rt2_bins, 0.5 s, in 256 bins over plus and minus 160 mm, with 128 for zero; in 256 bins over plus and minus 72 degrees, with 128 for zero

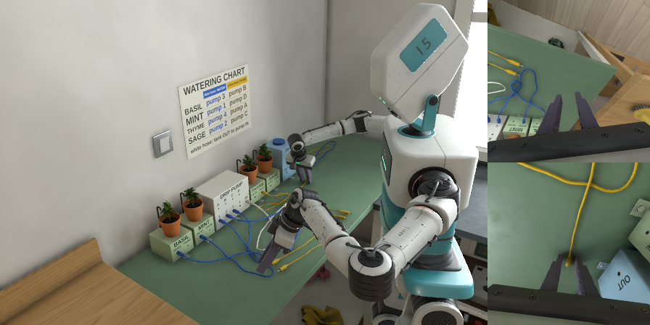R 408 -545 16, -16 -37 -91, 92 -40 0, 28. L 497 231 155, 47 0 -88, 1 100 1, 31. Base. Camera 329 1154 955, 19 -88 -44, -98 -19 -6

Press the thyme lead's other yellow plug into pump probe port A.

0 128 128 129 128 128 128 255 128 128 128 128 128 128 194 128 128 128
